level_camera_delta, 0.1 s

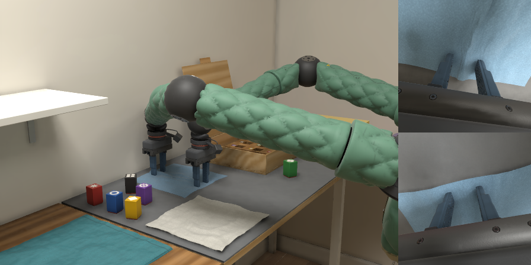R 0 550 1470, 0 100 0, -61 0 -79, 38. L -156 551 1589, 0 100 0, -60 0 -80, 37. Base. Camera 564, 0 25 97, 100 1 0

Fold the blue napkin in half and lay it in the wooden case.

R500501500500500500494 L500502499500500500495 B500500500
